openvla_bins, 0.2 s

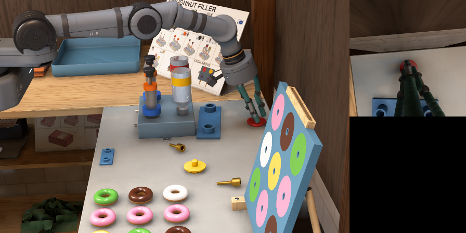R 253 -5 1776, 39 81 43, 60 13 -79, 19. Camera 764, -4 -91 -41

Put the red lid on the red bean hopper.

128 123 126 128 128 128 0
